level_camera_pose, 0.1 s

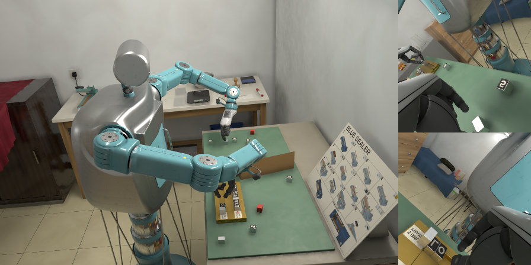R 7 841 1010, -14 99 0, -99 -14 0, 1, tips 15 35 124, 16 59 125, 6 44 74. L 56 855 1490, 0 100 0, 35 0 94, 23, tips 15 -21 124, 16 -73 125, 6 -44 74. Base. Camera 912, -5 48 87, 100 10 0
R502710502486599500401486500001t500500500i500500500m500500500 L514714622500600500535500594023t500500500i500500500m500500500 B500500500

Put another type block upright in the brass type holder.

R502710502487599497401487500006t500495500i499504500 Lt500499500i500501500m500500499
